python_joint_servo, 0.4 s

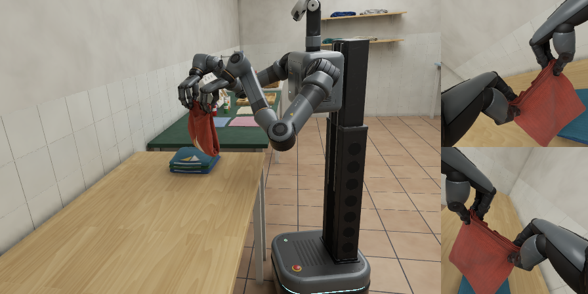R joints 55 33 -34 107 60 -74 20, 596 34 305, 2 22 -98, 68 72 18, 0, tips 16 35 123, 24 49 125, 6 51 126, -13 47 121. L joints 36 34 -30 134 13 -114 69, 526 134 303, 20 -5 -98, -93 -33 -17, 0, tips 13 -35 123, 24 -48 124, 6 -51 126, -13 -47 121. Torso joints 668. Base. Camera 514 1440 586, -2 -94 -33, -100 5 -7
right.servo_j([0.953, 0.581, -0.595, 1.863, 1.050, -1.289, 0.343])
right.gripper.move(0.000)
right.move_thumb(0.016, 0.035, 0.123)
right.move_index(0.024, 0.049, 0.125)
right.move_middle(0.006, 0.051, 0.126)
right.move_ring(-0.013, 0.047, 0.121)
left.servo_j([0.632, 0.596, -0.532, 2.337, 0.225, -1.997, 1.202])
left.gripper.move(0.000)
left.move_thumb(0.013, -0.035, 0.123)
left.move_index(0.024, -0.048, 0.124)
left.move_middle(0.006, -0.051, 0.126)
left.move_ring(-0.013, -0.047, 0.121)
torso.move(0.668)
base.move(0.000, 0.000, 0.000)

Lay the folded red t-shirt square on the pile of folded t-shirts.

right.servo_j([0.987, 0.545, -0.577, 1.730, 1.168, -1.228, 0.130])
right.move_thumb(0.022, 0.070, 0.106)
right.move_index(0.022, 0.028, 0.113)
right.move_middle(0.006, 0.036, 0.118)
right.move_ring(-0.013, 0.048, 0.121)
left.servo_j([0.768, 0.767, -0.706, 2.330, 0.315, -2.007, 1.489])
left.move_thumb(0.021, -0.069, 0.106)
left.move_index(0.022, -0.027, 0.114)
left.move_middle(0.006, -0.036, 0.118)
left.move_ring(-0.013, -0.048, 0.121)
